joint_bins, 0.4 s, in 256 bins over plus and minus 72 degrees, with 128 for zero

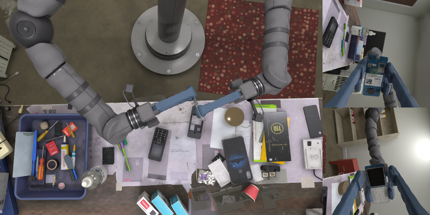R joints 62 56 -89 73 -26 87 -53, 536 -216 199, 0 100 0, 0 0 100, 60. L joints 43 -1 -39 57 133 -68 22, 597 -197 198, 0 -100 1, 0 1 100, 43. Camera 610 -348 901, -10 6 -99, 41 91 1

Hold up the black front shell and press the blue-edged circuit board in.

128 129 128 125 126 132 127 124 128 132 128 132 130 125 131 57
